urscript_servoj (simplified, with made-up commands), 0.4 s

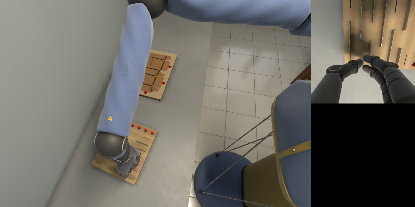R joints 92 3 -119 95 -61 -1 -79, 672 133 68, 0 -1 -100, -18 -98 1, 0, tips 0 -11 176, 15 9 178, -15 9 177. Torso joints 828. Base. Camera 495 258 904, 14 -48 -86, -97 -22 -4
servoj([1.6094, 0.0604, -2.0811, 1.6552, -1.0685, -0.0115, -1.3756])
rq_move(255)
set_thumb([0.000, -0.011, 0.176])
set_index([0.015, 0.009, 0.178])
set_middle([-0.015, 0.009, 0.177])
set_torso([0.828])
set_base([0.000, 0.000, 0.0000])

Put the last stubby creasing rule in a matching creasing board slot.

servoj([1.6212, 0.2213, -2.0715, 1.7199, -1.0752, -0.0121, -1.2934])
set_thumb([0.000, -0.002, 0.173])
set_index([0.015, 0.001, 0.175])
set_middle([-0.015, 0.004, 0.175])
